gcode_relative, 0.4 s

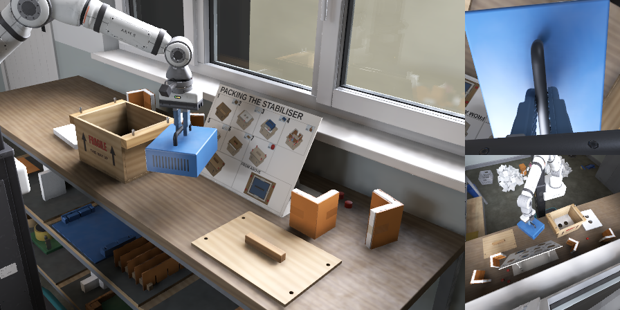R -392 -480 222, 0 0 -100, 86 50 0, 12. Base. Camera -1394 301 758, 64 -63 -44, -70 -72 1

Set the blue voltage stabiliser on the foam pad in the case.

G91 G1 X64.5 Y-2.8 Z58.8 A0.1 B0.0 C16.1 S0.4
